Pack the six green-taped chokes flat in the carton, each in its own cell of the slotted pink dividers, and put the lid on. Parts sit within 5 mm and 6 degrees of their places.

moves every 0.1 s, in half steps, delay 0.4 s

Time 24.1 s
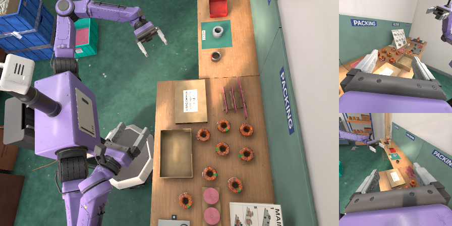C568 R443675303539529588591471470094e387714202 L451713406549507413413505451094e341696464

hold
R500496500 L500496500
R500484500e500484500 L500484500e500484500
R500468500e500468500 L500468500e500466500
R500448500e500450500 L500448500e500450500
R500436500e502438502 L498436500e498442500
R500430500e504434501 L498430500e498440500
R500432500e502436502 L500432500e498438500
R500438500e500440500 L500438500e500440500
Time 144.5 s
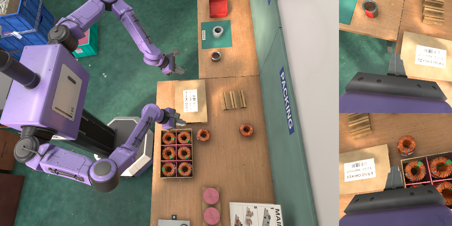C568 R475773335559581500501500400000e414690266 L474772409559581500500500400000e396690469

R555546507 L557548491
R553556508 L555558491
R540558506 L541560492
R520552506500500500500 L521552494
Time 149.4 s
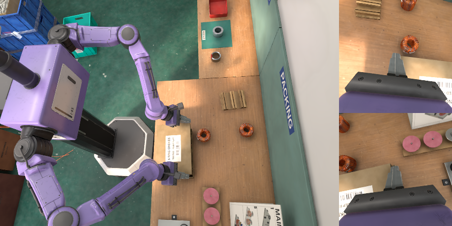C568 R477770270562579494494497400000e386685228 L481771336562578497496499400000e424697413

R508502500 L505500483
R505504503504498501500 L502502487498504502500
R505508503505498503500 L500504488501504504500
R505516503507500505500 L500508488501504506500
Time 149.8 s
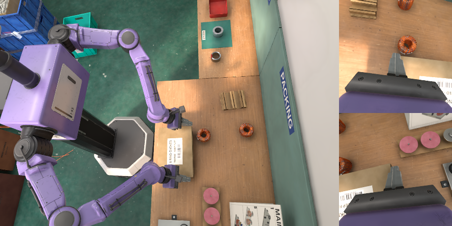C568 R478772268562578493494496400000e386686229 L482774334563578496495499400000e423699410

R503522504507500507500 L500510488504502507500
R501520504 L498512490
R499516506 L496512491
hold
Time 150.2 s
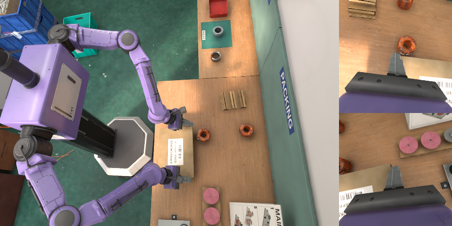C568 R479773267561579494494497400000e387686229 L483774333562578496495499400000e423699409

hold
hold
hold
R500508508 L495508493
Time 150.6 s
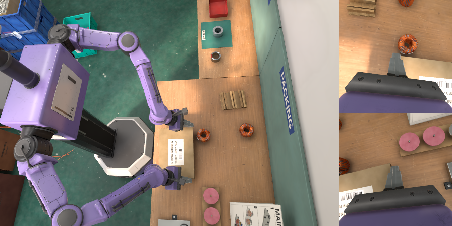C568 R479776267559581496494500400000e388687230 L483776333560580498496501400000e423700407

R500514508 L495516493
R500520508 L495520493
R500518508 L496518493
L495512493
hold
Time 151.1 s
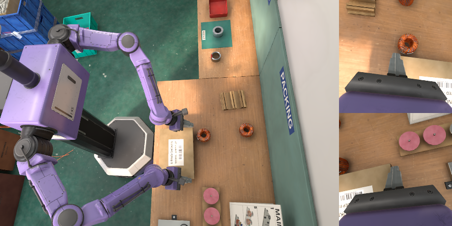C568 R479777267559581496494500400000e388688230 L483777333560580498496501400000e423700407

R500504510 L497502495
L497502495
hold
hold
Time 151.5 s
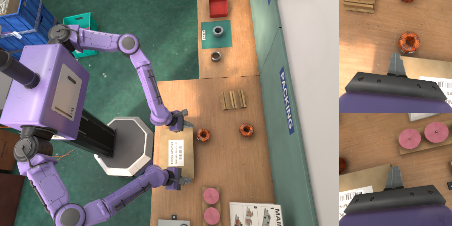C568 R479780267559581496494499400000e388689230 L483780333559580498496501400000e422702406

R500504502 L498502502
R500500492 L498498511
R500490488e488498490 L499488516
R498472482e481492485 L500470518
R494438481e469476476 L498438519
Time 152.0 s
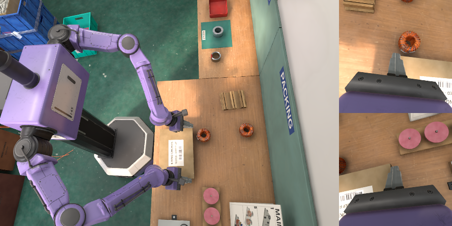C568 R479780267559581496493500400000e389689230 L483780333560580498495501400000e422702406

R489408478 L492408520
R478388472 L484388530
R469384465500500500540 L475384538500500500540
R467398466500500502540 L473396540500500500540
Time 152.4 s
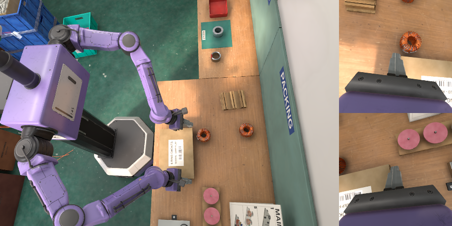C568 R479779266559581497494500400000e387689229 L483779335559580497494500400000e423701409

R471418469500500502539 L474416536500500502540
R480442480 L483442526502500502512
R489464486 L489464516
R495482493
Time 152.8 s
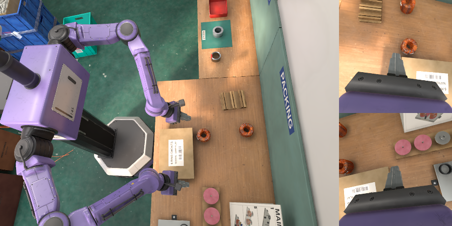C568 R476763261559580497494500400011e378682224 L481763340560580497494500400008e424691417

L499492504500500500500
L500498502
hold
hold
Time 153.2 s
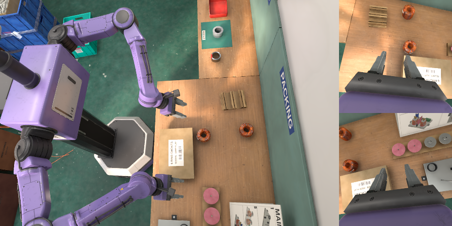C568 R472751257559581497494501400050e370680220 L477751344559580497494501400050e423683424

hold
hold
hold
hold
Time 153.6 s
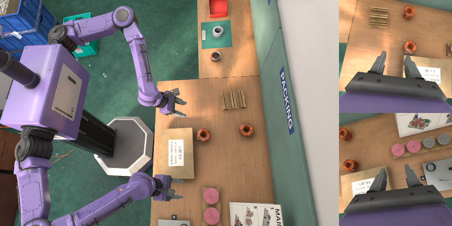C568 R472750256559581497494500400050e370680220 L477750345559580497494501400050e423683425

hold
hold
hold
hold
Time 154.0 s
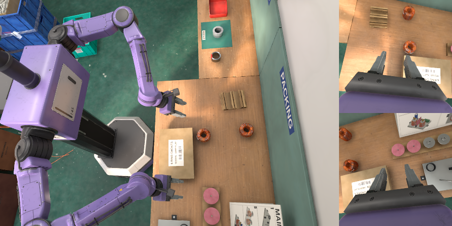C568 R472750256559581497494500400050e370680220 L477750345559580497494501400050e423683425

hold
hold
hold
hold
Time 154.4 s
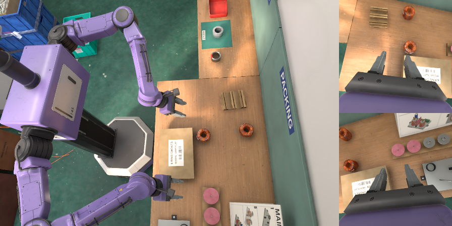C568 R472750256559581497494500400050e370680220 L477750345559580497494501400050e423683425

done
